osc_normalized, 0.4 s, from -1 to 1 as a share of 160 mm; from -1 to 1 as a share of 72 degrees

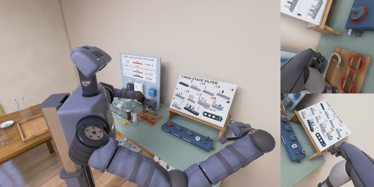R 698 -141 259, 29 31 -91, 22 90 38, 96, tips 15 -12 123, 21 106 124, 4 106 125, -13 107 122, -28 104 102. L 385 433 104, -7 35 -93, -98 -21 0, 45, tips 15 -6 124, 15 -88 126, 6 -44 74, -10 -40 66, -21 -39 59. Base. Camera 213 -602 742, 9 91 -41, 99 -12 -3

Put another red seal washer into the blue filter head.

[0.000, 0.000, 0.000, 0.000, 0.000, 0.000, -1.00, 0.000, 0.000, 0.000, 0.000, 0.000, 0.000, 0.000, 0.000, 0.000, 0.000, 0.000, 0.000, 0.000, 0.000, 0.000, -0.160, 0.081, -0.187, 0.002, 0.003, 0.044, 0.06, 0.000, 0.000, 0.000, 0.000, 0.000, 0.000, 0.000, 0.000, 0.000, 0.000, 0.000, 0.000, 0.000, 0.000, 0.000, 0.000, 0.000, 0.000]
